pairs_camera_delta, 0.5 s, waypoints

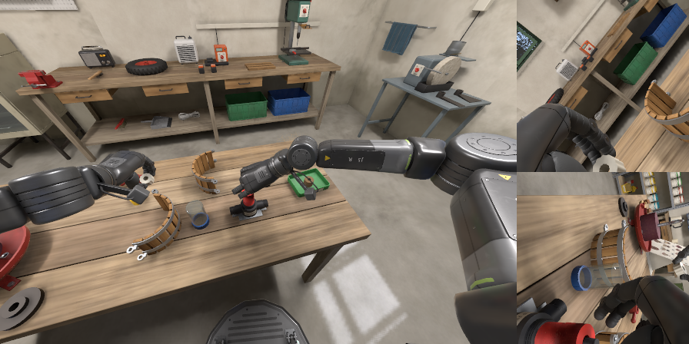R -29 54 561, -28 26 92, -86 37 -36, 50, tips 15 14 124, 24 79 125, 6 79 125, -10 41 61, -22 40 55. L -314 18 483, -16 40 90, -8 91 -41, 23, tips 15 -27 124, 24 -64 126, 6 -65 125, -10 -43 56, -22 -42 51. Base. Head -4 42. Camera 585, 1 -70 -71

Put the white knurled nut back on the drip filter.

R: position x=+90 y=-72 z=-11 rotation rx=-0.1 ry=+6.7 rz=+2.9 grip=+1 thumb thumb_x=+0 thumb_y=+0 thumb_z=+0 index index_x=+0 index_y=+0 index_z=+0 middle middle_x=+0 middle_y=+0 middle_z=+0 ring ring_x=+0 ring_y=+0 ring_z=+3 little little_x=+0 little_y=+0 little_z=+3 | L: position x=+141 y=-1 z=+27 rotation rx=-5.0 ry=-16.4 rz=-38.8 grip=-15 thumb thumb_x=+3 thumb_y=-20 thumb_z=-6 index index_x=-2 index_y=+11 index_z=-3 middle middle_x=+0 middle_y=+8 middle_z=-3 ring ring_x=+0 ring_y=+0 ring_z=+0 little little_x=+1 little_y=+1 little_z=+1 | base forward=+0 left=+0 turn_left=+0.0
